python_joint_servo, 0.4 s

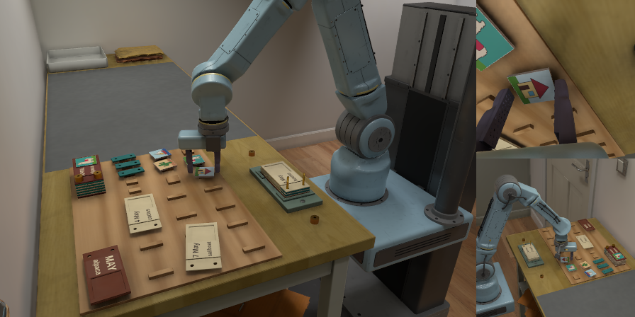R joints 2 17 -4 123 -10 47 -88, 453 -33 809, 0 0 -100, -94 35 0, 50. Torso joints 334. Camera 714 749 1247, -34 -83 -45, -92 38 -1
arm.servo_j([0.027, 0.294, -0.069, 2.143, -0.181, 0.816, -1.543])
arm.gripper.move(0.050)
torso.move(0.334)

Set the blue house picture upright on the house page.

arm.servo_j([0.027, 0.297, -0.069, 2.144, -0.181, 0.813, -1.542])
arm.gripper.move(0.040)
